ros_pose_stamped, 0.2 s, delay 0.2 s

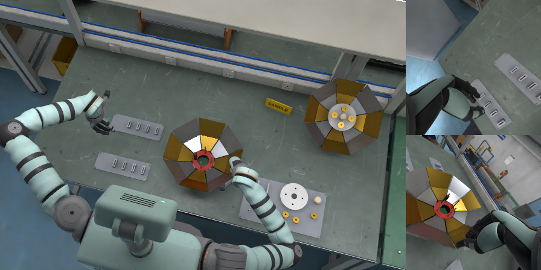R 407 -180 183, -1 -1 -100, 91 42 -1, 3, tips 13 31 104, 17 44 105, 3 50 106. L 429 320 217, -1 -59 -80, 15 -80 59, 16, tips 13 -25 105, 20 -54 105, 6 -54 106. Base. Camera -142 -235 1718, 39 12 -91, 27 -96 -1
right_pose: {position: {x: 0.4072, y: -0.1800, z: 0.1830}, orientation: {x: -0.539, y: -0.842, z: 0.005, w: 0.000}}
right_gripper: {position: 0.0031}
right_thumb: {thumb_x: 0.0127, thumb_y: 0.0312, thumb_z: 0.1041}
right_index: {index_x: 0.0172, index_y: 0.0437, index_z: 0.1047}
right_middle: {middle_x: 0.0030, middle_y: 0.0501, middle_z: 0.1058}
left_pose: {position: {x: 0.4287, y: 0.3202, z: 0.2171}, orientation: {x: 0.947, y: 0.070, z: -0.029, w: 0.311}}
left_gripper: {position: 0.0165}
left_thumb: {thumb_x: 0.0126, thumb_y: -0.0249, thumb_z: 0.1047}
left_index: {index_x: 0.0203, index_y: -0.0539, index_z: 0.1054}
left_middle: {middle_x: 0.0056, middle_y: -0.0541, middle_z: 0.1057}
base: {forward: 0.0000, left: 0.0000, turn_left: 0.000}

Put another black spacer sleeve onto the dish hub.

right_pose: {position: {x: 0.4633, y: -0.0963, z: 0.1838}, orientation: {x: -0.491, y: -0.871, z: -0.002, w: 0.002}}
right_gripper: {position: 0.0000}
right_thumb: {thumb_x: 0.0126, thumb_y: 0.0380, thumb_z: 0.1020}
right_index: {index_x: 0.0174, index_y: 0.0415, index_z: 0.1038}
right_middle: {middle_x: 0.0034, middle_y: 0.0444, middle_z: 0.1036}
left_pose: {position: {x: 0.4288, y: 0.3208, z: 0.2168}, orientation: {x: 0.947, y: 0.070, z: -0.029, w: 0.312}}
left_gripper: {position: 0.0167}
left_thumb: {thumb_x: 0.0127, thumb_y: -0.0247, thumb_z: 0.1047}
left_index: {index_x: 0.0202, index_y: -0.0531, index_z: 0.1054}
left_middle: {middle_x: 0.0055, middle_y: -0.0537, middle_z: 0.1057}
base: {forward: 0.0000, left: 0.0001, turn_left: 0.000}
